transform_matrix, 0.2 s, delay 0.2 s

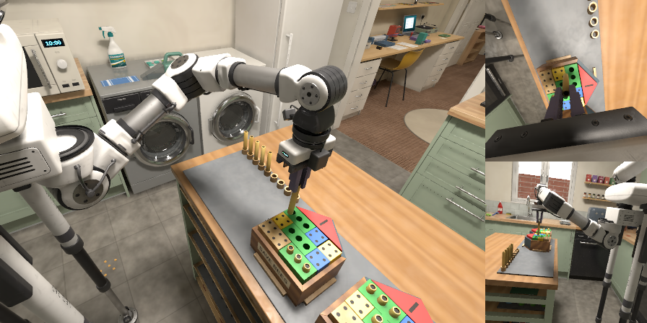R 650 -282 222, 0 0 -100, 100 -2 0, 14. Base. Camera 316 -536 606, 45 63 -63, 83 -55 4
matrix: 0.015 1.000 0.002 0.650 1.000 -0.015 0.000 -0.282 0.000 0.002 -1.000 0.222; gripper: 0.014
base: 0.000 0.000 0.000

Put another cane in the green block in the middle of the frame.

matrix: 0.015 1.000 0.001 0.629 1.000 -0.015 -0.005 -0.315 -0.005 0.001 -1.000 0.216; gripper: 0.008
